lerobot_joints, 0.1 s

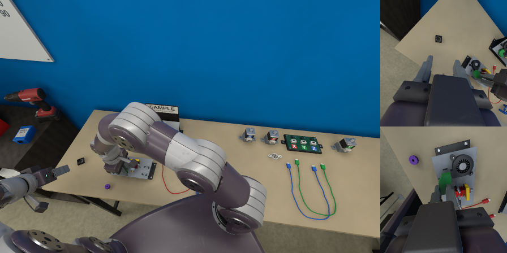R joints -45 48 11 84 0 38 -16, 392 140 67, 0 0 -100, 87 -50 0, 15. L joints 42 3 51 97 78 34 -109, 432 360 152, 59 -20 -78, -4 -97 22, 53. Torso joints 780. Base. Camera 12 -25 769, 57 -22 -79, -37 -93 0
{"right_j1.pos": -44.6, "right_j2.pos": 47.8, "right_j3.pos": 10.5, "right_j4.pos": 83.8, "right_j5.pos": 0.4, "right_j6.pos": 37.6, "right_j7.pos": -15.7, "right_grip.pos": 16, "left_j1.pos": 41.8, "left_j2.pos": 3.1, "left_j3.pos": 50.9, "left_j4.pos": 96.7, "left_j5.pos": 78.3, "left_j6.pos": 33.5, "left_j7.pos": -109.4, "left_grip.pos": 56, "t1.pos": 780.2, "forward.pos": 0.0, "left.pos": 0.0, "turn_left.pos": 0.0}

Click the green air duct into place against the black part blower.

{"right_j1.pos": -44.5, "right_j2.pos": 48.4, "right_j3.pos": 10.6, "right_j4.pos": 83.4, "right_j5.pos": 0.4, "right_j6.pos": 37.4, "right_j7.pos": -15.3, "right_grip.pos": 0, "left_j1.pos": 41.8, "left_j2.pos": 3.1, "left_j3.pos": 50.9, "left_j4.pos": 96.7, "left_j5.pos": 78.3, "left_j6.pos": 33.5, "left_j7.pos": -109.4, "left_grip.pos": 56, "t1.pos": 780.2, "forward.pos": 0.0, "left.pos": 0.1, "turn_left.pos": 0.0}
